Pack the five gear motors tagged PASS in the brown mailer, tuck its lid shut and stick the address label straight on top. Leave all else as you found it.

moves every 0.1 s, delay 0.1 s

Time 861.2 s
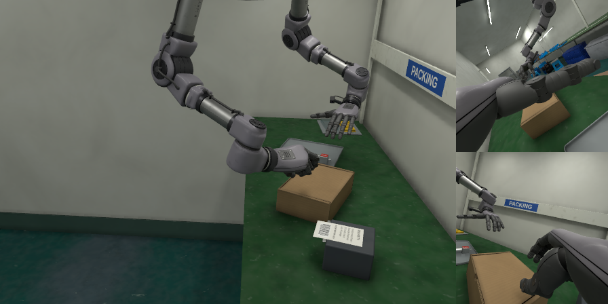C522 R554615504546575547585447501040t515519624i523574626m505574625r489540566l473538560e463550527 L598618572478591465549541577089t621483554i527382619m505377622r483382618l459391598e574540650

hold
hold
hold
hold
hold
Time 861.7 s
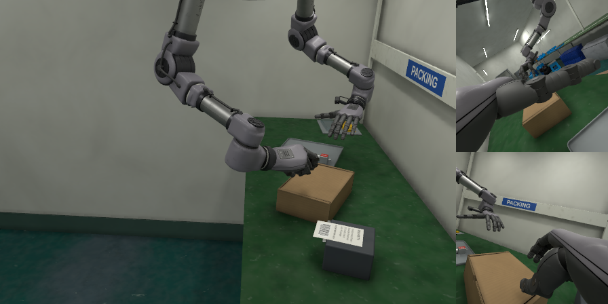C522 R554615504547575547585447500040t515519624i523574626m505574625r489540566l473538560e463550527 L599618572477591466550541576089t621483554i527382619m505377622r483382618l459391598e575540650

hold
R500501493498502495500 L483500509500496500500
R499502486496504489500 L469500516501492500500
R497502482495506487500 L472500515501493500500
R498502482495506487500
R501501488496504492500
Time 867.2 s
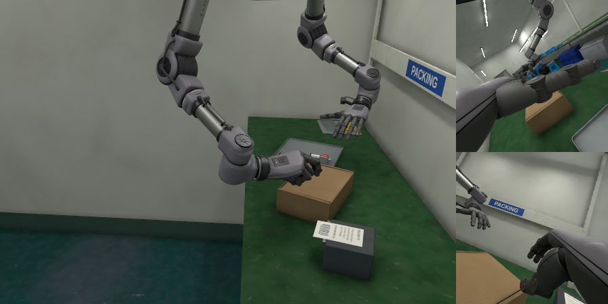C522 R556616494566568532573432494040t515519624i523574626m505574625r489540566l473538560e465550523 L603618571477591467551541576089t621483554i527382619m505377622r483382618l459391598e583538651

B494492513
hold
hold
hold
hold
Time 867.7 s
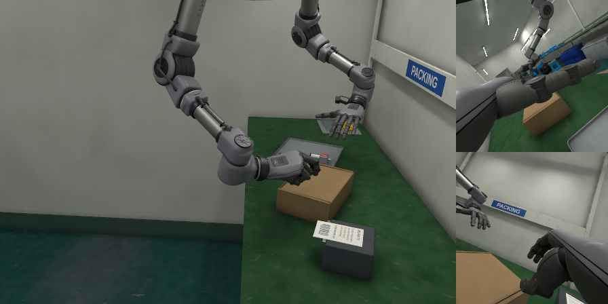C522 R555616495565568533573432496040t515519624i523574626m505574625r489540566l473538560e464550522 L600618572478591466549541577089t621483554i527382619m505377622r483382618l459391598e578538652

hold
hold
R497511480495511499500
R494521459490521498500
R492527447487527499500
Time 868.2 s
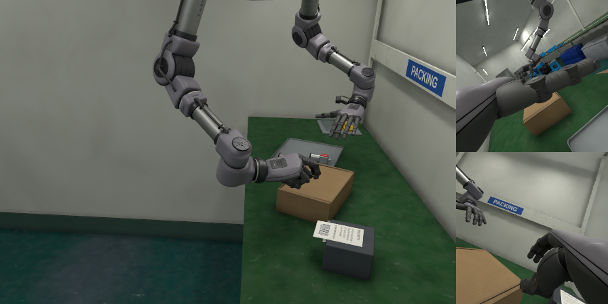C522 R554620487570569520571431490040t515519624i523574626m505575625r489540566l473538560e463550519 L600618572478591466549541577089t621483554i527382619m505377622r483382618l459391598e578538652

R493528447486527499500
R494528449486527498500
R494526451487526498500
R496517467491518500500
hold
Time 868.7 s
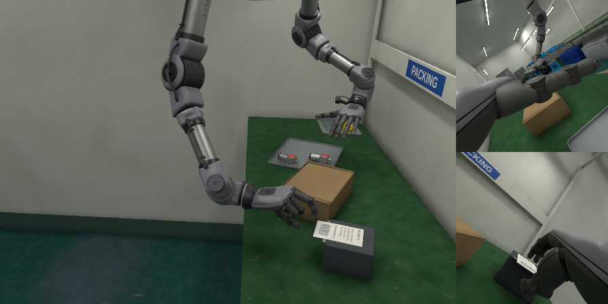C522 R550633461570567475563426477040t515519624i523574626m505575625r489540566l473538560e473551509 L600618572478591466549541577089t621483554i527382619m505377622r483382618l459391598e578538652

hold
hold
R510501497t500502500i500497500m500498500
R518501494t500505500i499494500m500495500
R525500492t500505500i499494500m500495500
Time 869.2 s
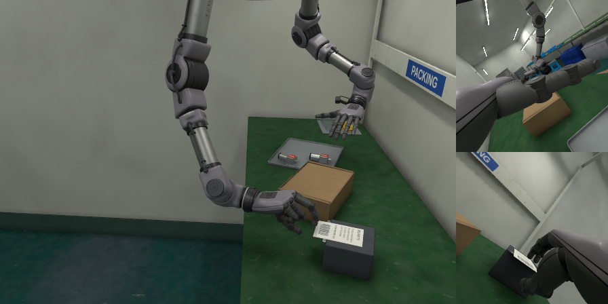C522 R553633460569567473563426476035t515521624i523571626m505572625r489540566l473538560e476552507 L600618572478591466549541577089t621483554i527382619m505377622r483382618l459391598e578538652

R522500493t500505500i499494500m500495500
R514500496t500504500i499494500m500495500
Rt500504500i499494500m500495500
Rt500505500i499493500m500495500
R499500500t500505500i499493500m500495500
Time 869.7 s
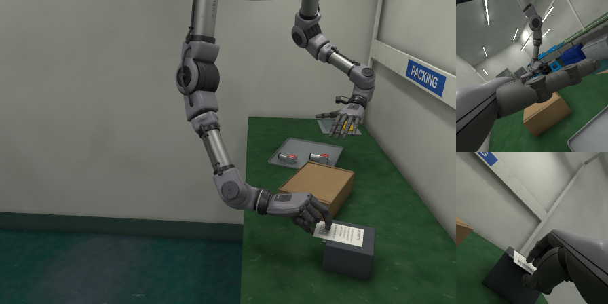C522 R559633458569567474563426476019t515528625i522562626m505564625r489540566l473538560e481552506 L600618572478591466549541577089t621483554i527382619m505377622r483382618l459391598e578538652

Rt500505500i499493500m500495500
Rt500505500i499493499m500495500
Rt500505500i499494499m500495500
Rt500505500i500498500m500495500
Rt500500499m500495500
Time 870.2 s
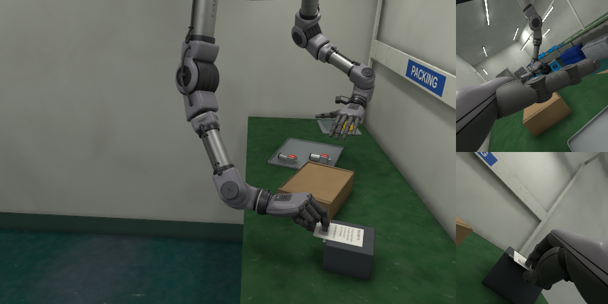C522 R559633458569567473563426476006t515534625i521555626m505556626r489540566l473538560e480552506 L600618572478591466549541577089t621483554i527382619m505377622r483382618l459391598e578538652

Rt500499499i500499499m500494500
Rt501509498i499494498m500497498l500500499
Rt501512498i499494498m500497498r500500498l500500498
Rm500497497r500500497l500500497
R502500500i499493498m500495497r500500497
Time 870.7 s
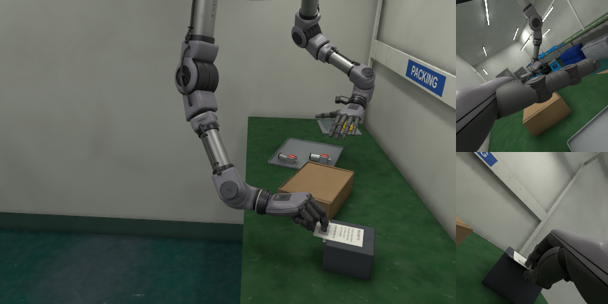C522 R559633458569567473563426477003t515536625i521554626m505556626r489540564l473538558e480552506 L600618572478591466549541577089t621483554i527382619m505377622r483382618l459391598e578538652

R503493499t501508497i499491497m500494497r500500497l500500498
R504485499t501509497l500500498
R504477499t501510497i499491496r500501498l500500498
R502472499t501509497i499492497m500497499r500501498l500501498
R500468500t501510497r500501498l500501498
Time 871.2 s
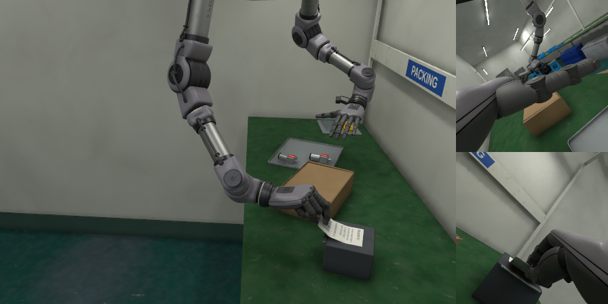C522 R560625457569567474563426476000t515540623i521551625m505552624r488541560l473538554e472551511 L600618572478591466549541577089t621483554i527382619m505377622r483382618l459391598e578538652

R499463501t501511496i499491496m500496498r500501498l500501498
R497458505500498499500t502512496r500501498l500501498
R494456510500494499500t502514495i499490496m500495498r500501498
R491465522500487499500
R489476533500481500500
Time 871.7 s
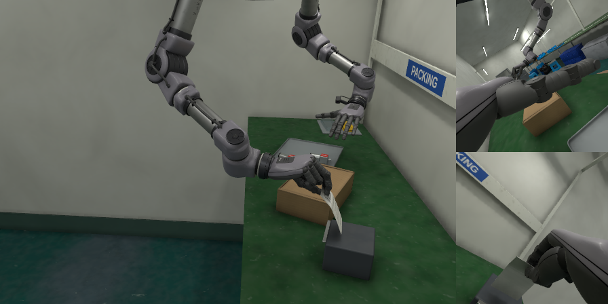C522 R558605462571567480565426482000t515540624i521550625m505552624r488543557l472540552e456546518 L600618572477591466549541577089t621483554i527382619m505377622r483382618l459391598e578538652

R489486538500478500500
R491491538500477499500
R495495538500477499500
R499497538500477500500
R504500538500476500500
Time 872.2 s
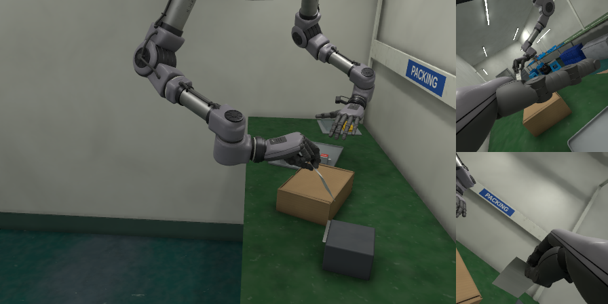C522 R555600483574567509567426509000t515540624i521550625m505551624r488543557l472540552e452545520 L600618572478591466549541577089t621483554i527382619m505377622r483382618l459391598e578538652

R509503537501476500500
R514506537501476500500
R518508538501476500500
R519509537500476500500
R520510537500476500500
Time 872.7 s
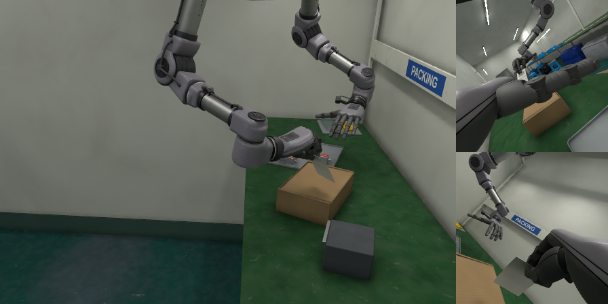C522 R562603504563567538558426535000t515540624i521550625m505551624r488543557l472540552e469551524 L600618572478591466549541577089t621483554i527382619m505377622r483382618l459391598e578538652

R521510538500476500500
R522510538501476500500i499489495m500497498r500500499l500500499
R522509538501476500500
R521508536500477500500
R514505524500485500500
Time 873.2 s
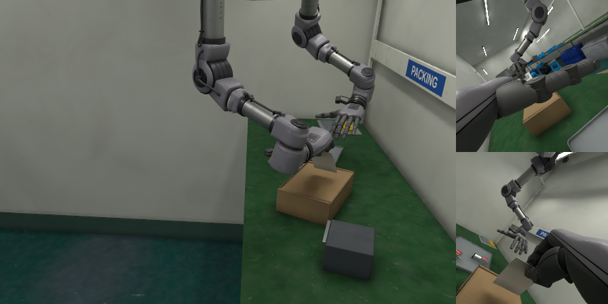C522 R571608523543567560539426554000t515540624i521550625m505552624r488543556l472540551e495555528 L600618572478591466549541577089t621483554i527382619m505377622r483382618l459391598e578538652

R506501510500493499500
hold
R500500500500500500500
R501502500 L500501499
R498511498501502501500 L496505494
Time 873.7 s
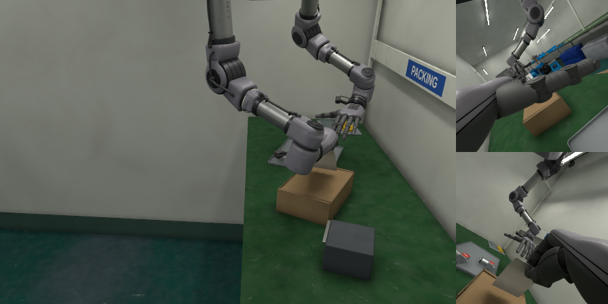C522 R573609526540567563536426557000t515540624i521550625m505552624r488543556l472540551e499554528 L600618572478591466549541577089t621483554i527382619m505377622r483382618l459391598e578538652

R495521494501503502500 L492510487
R493525490501503502500 L490513483
R493523487m500497499 L490514483
R493520487 L491513485
R493519488 L491513484
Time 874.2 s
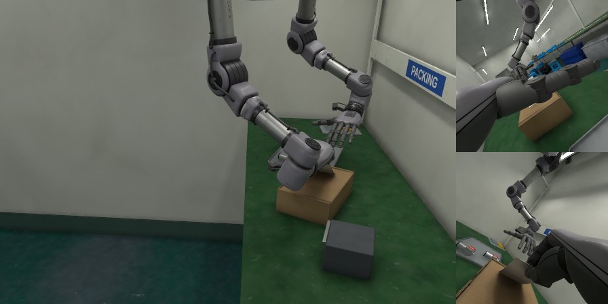C522 R569620521540567563539426554000t515540624i521550625m505552625r488543556l472540551e501554519 L595624565478591466549541577089t621483554i527382619m505377622r483382618l459391598e572544643

R494519490 L490513484
R496518491 L490513484
R496517493 L491513485
R497514495 L492512486
R498508497 L495507491
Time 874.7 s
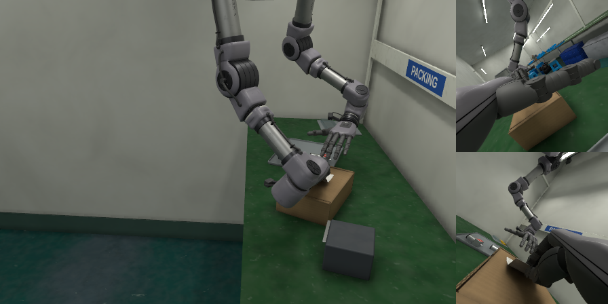C522 R567629517541567563539425554000t514540624i521550625m505552625r488543556l472540551e508552507 L590631557478591466549541577089t621483554i527382619m505377622r483382618l459391598e567549632

R499503499 L497503496
hold
hold
R502490503
R505479508
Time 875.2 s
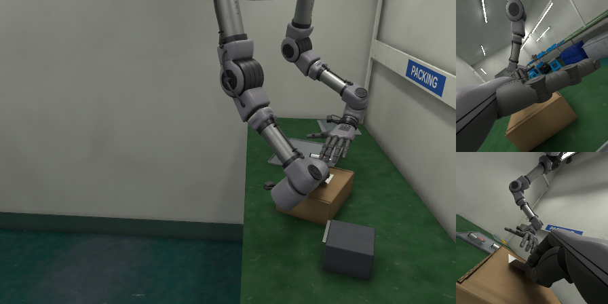C522 R567628517540567562539426554000t515540624i521550625m505552625r488543556l472540551e508552508 L589632556478591466549541577089t621483554i527382619m505377622r483382618l459391598e566549631

R507472514
R509471516500501500500
R509471515500504500500
R506475511501506500500
R500493503501505499500
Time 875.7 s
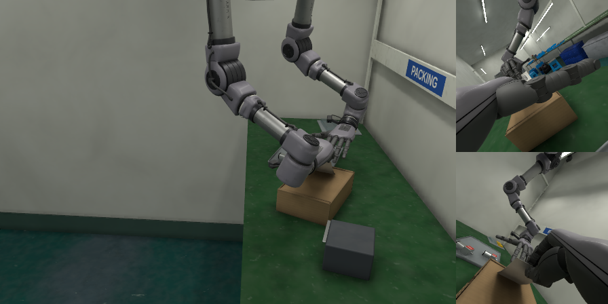C522 R571614524543568560542426553000t514540624i521550625m505552625r488543556l472540551e497555526 L589632556478591466549541577089t621483554i527382619m505377622r483382618l459391598e566549631

R497514495
R494523488
R493522486500500500500
R493521488t503515494i499488494m500497499
R495521491
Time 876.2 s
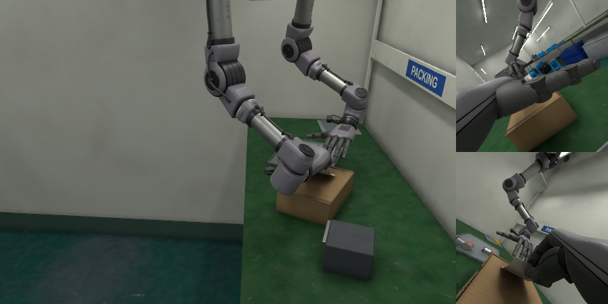C522 R568623519545567560542425551000t514540624i521549625m505553625r488543556l472540551e500554517 L589632556478591466549541577089t621483554i527382619m505377622r483382618l459391598e566549631

R496518493
R497516495
R498510497
hold
hold
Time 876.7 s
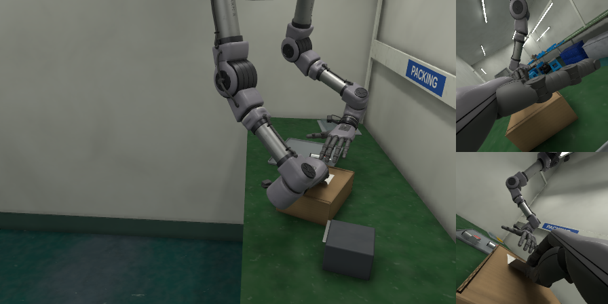C522 R567629517545567560542425551000t514540624i521550625m505553625r488543556l472540551e505552509 L589632556478591466549541577089t621483554i527382619m505377622r483382618l459391598e566549631

hold
R498499499
R498497500500501500500
R497498501500504500500
R496500501500506501500
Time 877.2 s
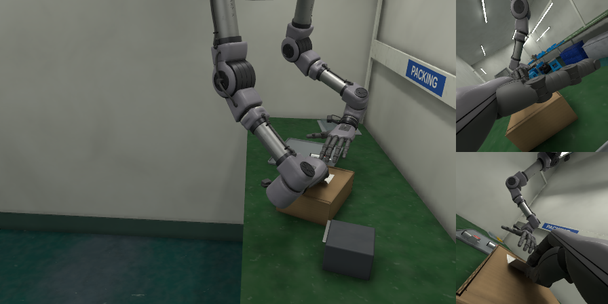C522 R567629517546567559543426551000t514540623i521550625m505553625r488543556l472540551e503553511 L590632556478591466549541577089t621483554i527382619m505377622r483382618l459391598e566549631

hold
R497501500
R498501500
hold
R498500501500500500500
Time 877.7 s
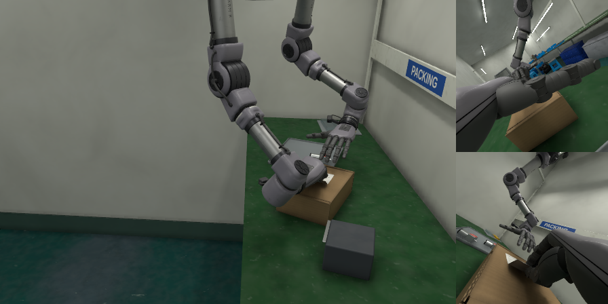C522 R567629517548567557546426549000t514540623i521550625m505553625r488543556l472540551e501554513 L590632556478591466549541577089t621483554i527382619m505377622r483382618l459391598e566549631

hold
R498500500t503511496i499491496 L498501497
R499501499500498500500t501504499i500497499m500499500 L491507485
R500501499500496500500t500499500i500501500m500501500 L482513471
L477516462
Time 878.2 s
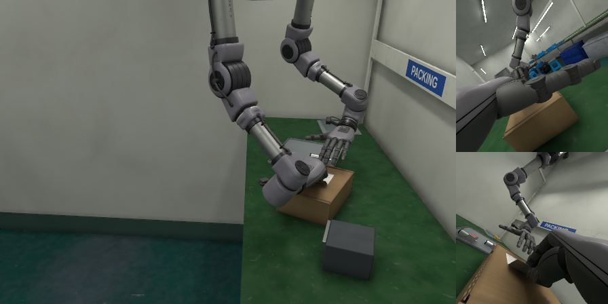C522 R567629517546567558544426550000t514539624i521550625m505553626r488543556l472540551e503553511 L586634551478591466549541577089t621483554i527382619m505377622r483382618l459391598e563551625

Rt500499500i500501500m500501500 L479515466
R500499499500499500500i500501500m500502500 L486515478
R500499500t500497500i500503500m500504500 L494514490
R501498501t501492500i501509500m500508500r500499503l500499502 L500512499
R501498501t501488500i501513501m500510500r500498506l500498505 L500509500m500501500
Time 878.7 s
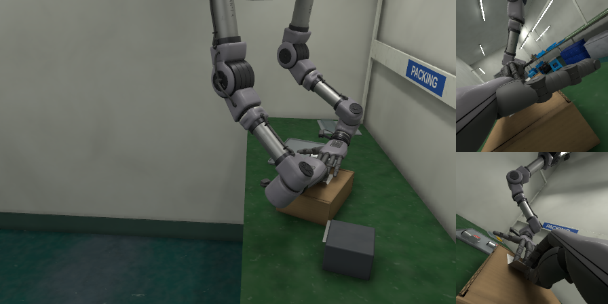C522 R567629518545567559543426551007t514534624i521555625m505558625r488542557l472540551e503553511 L580641541477591465549541577090t621483554i527381618m505374621r483381617l459391598e561553614

R501498500t502487500i501511501m500508500r500498506l501498505 L500508500m500504501r500503500
R500497501t502490499r500499505l500499505 L499508500i500503501m500508502r500505501
R499497501t501491500i500503500r500499504l500500504 L499508499i499505503m500511504r501508503
R499498500t501493500r500500503 Li499507504m500515506r501510505
R499498500 L500508500m500512506r501511506
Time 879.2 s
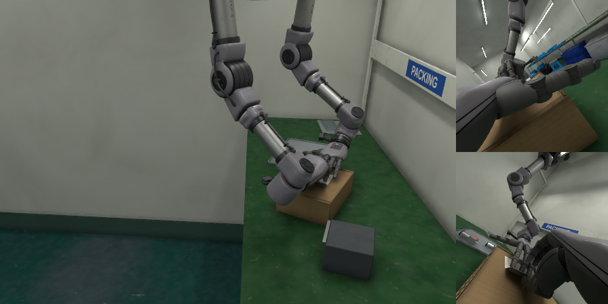C522 R568628518545567559543426551028t515523623i522566626m505566625r489540565l473538559e503553513 L580642541476590463549544575091t621483554i528380617m505374620r483381616l459391598e563553613

R499498500t501496501 L500509501i499509505m500511506
R500498501t501498501 L500510501i499509505m500510506r501510505
R500498501t501500501 L499510501i499510505r501511506
R500498501 Li499509504m500512506r501512505
R500499501t500502501 Li499505502m500513505r501512505
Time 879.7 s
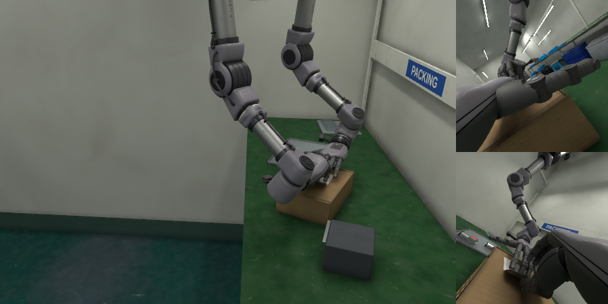C522 R568627519545567559543426551030t515521624i522567626m505566625r489540566l473538559e502554514 L580642540476589461549546574089t621483554i527382619m505375622r483382618l459391598e564554613

Rt500503501 Li500501500m500514505r501510503
Rt500503500 L500511502i501494497m500512504r501507502
R499500500t500503500 Li501493496m500511503r501505501
R496498493 Li501493496m500511503
R491497485 L499509501i501495497m500514505r501509503
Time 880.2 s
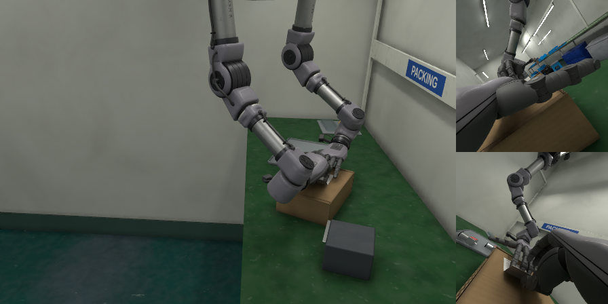C522 R568627519545567559543426551028t515524625i522567626m505566625r489540566l473538559e501554514 L580643541476589461549546574093t621483554i528377615m505373620r482380616l459391598e564554613

R486494476 Li500502501m500516506r501512505
R482489468 L499506500i499505503m500516506r501513506
R482483470t500502499 L499496501i499506503m500514506r501511506
R481477468 L497486498m500512506r501509505
R479474465 L491487487i500502502m500510506r501508505
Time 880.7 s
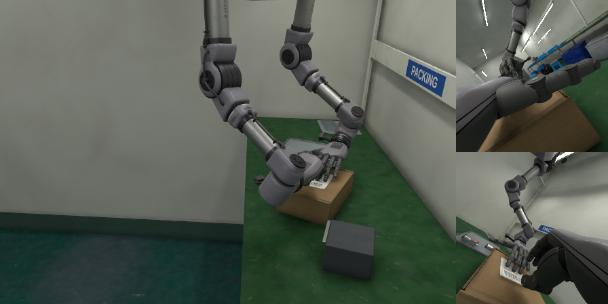C522 R559620504545567559543426551025t515527624i522567626m505566625r489540566l473538559e492553508 L579640540477590464549543576086t621483554i527382618m505382624r483388620l459391598e561553614

R481475467 L486496477i500502502m500502503r500500501
R488484478 L489512479i500501501m500494498r499495497
R496494491 L495523490i500499500m500490494r499493496
R501500501 L500521501m500493494r499494496
L500511502m500496495r500498498
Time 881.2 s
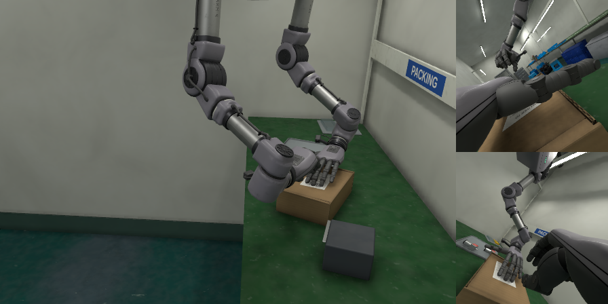C522 R554613496545567559543426551024t515527624i522567626m505566625r489540566l473538559e485552504 L575643533477590463549544576094t621483554i528377616m505370618r482377615l459391598e560554607

L499496500m500504501r501506503
L501484504i499505503m500510506r501512506
L508481516503500499500m500508506r501512506
L516486529m500503503r500504502
L521497536m500499500r500497499
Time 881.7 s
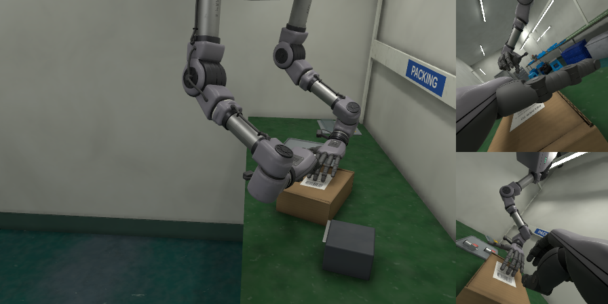C522 R554613495545567559543426551024t515527624i522567626m505566625r489540566l473538559e485552504 L578637539477591466549541577087t621483554i527384620m505379622r483389620l459391598e557553614

L520507535r499494498
L513519522
L506526510m500499500r500498499
L501518501
L500509500i500503502m500505503r500504501
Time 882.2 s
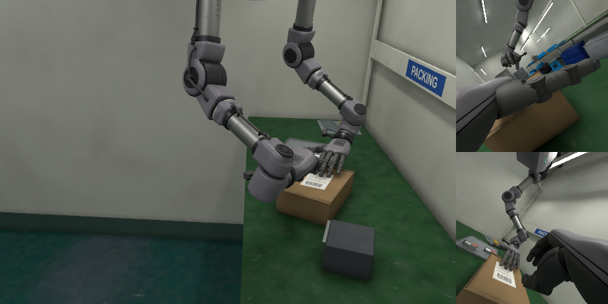C522 R554613496545567559543426551024t515527624i522567626m505566625r489540566l473538559e485552504 L584643549476590463549544575094t621483554i528378616m505371619r482377615l459391598e567553619

L499491500m500512506r501510504
L501474502m500515507r501514506
L507462512m500516506r501511505
L513458522m500501500r500499500
L517459530m500493497r499493497
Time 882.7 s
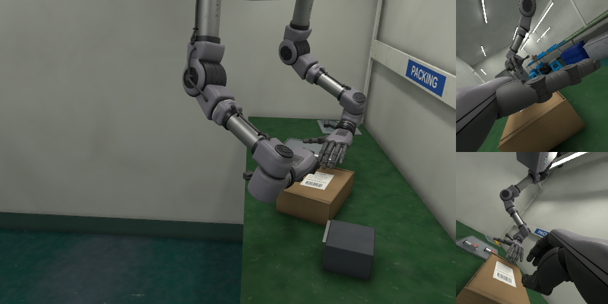C522 R554613495545567559543426551024t515527624i522567626m505566625r489540566l473538559e485552504 L587629553478591466549541577083t621483554i527383619m505387626r484390621l459391598e563550630

L516463528m500490496r499492497
L510476518
L503490507m500497499
L499498500
hold
